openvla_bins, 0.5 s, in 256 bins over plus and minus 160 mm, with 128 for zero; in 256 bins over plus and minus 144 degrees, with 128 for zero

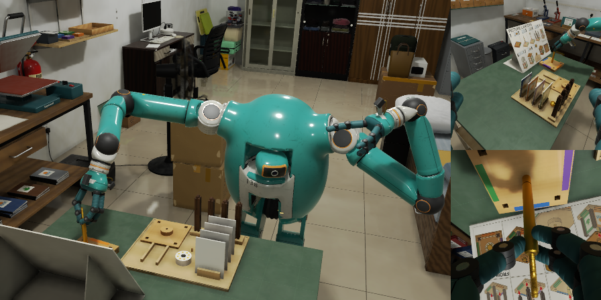R -427 206 1311, -29 95 -10, 87 22 -44, 3, tips 0 -8 144, 12 14 146, -12 12 146. L 343 -34 1251, -91 36 -20, -35 -41 84, 126, tips 0 75 145, 12 -74 147, -12 -74 147. Base. Camera 873, 4 -91 -40

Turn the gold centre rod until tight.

128 124 126 128 128 128 20 128 110 137 128 143 133 128 143 133 128 128 128 128 128 128 255 128 128 128 128 128 128 128 128 128 128 128 128
